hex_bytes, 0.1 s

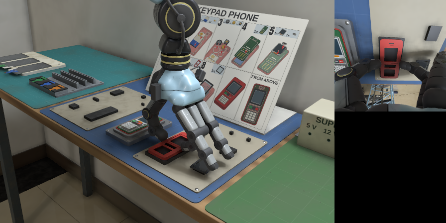R 25 380 668, 2 100 -3, 74 -4 -68, 43, tips 0 -34 158, 30 121 160, 0 32 161, -30 124 157. Camera 398, 1 41 91, 100 -3 0

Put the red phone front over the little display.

800800800800800800B808008147F48007E48188007EE7F68007E4815
